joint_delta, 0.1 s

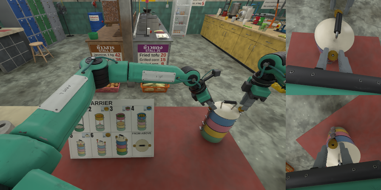R joints 83 41 -71 83 -97 104 134, 676 -283 248, 0 1 -100, -100 7 0, 30. L joints 93 14 -97 82 -75 40 -17, 650 -152 232, 13 -69 -71, -98 -19 0, 25. Torso joints 592. Base. Camera 137 26 643, 73 25 -63, 32 -95 0

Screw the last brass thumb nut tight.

R504503494503504493236500 L500500500499501500500475 B500500500
